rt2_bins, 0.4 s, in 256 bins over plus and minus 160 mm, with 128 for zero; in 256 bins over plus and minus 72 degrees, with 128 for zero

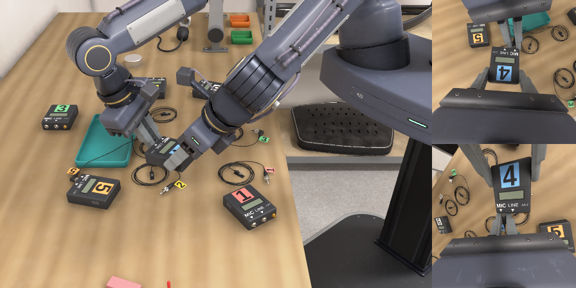R 598 -243 79, -39 10 -92, 86 40 -32, 10. L 585 -162 91, 24 -56 -79, -92 -40 0, 64. Camera 943 403 586, -50 -64 -58, -79 61 0

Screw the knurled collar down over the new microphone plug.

0 128 128 128 127 129 128 209 128 128 128 128 128 128 131
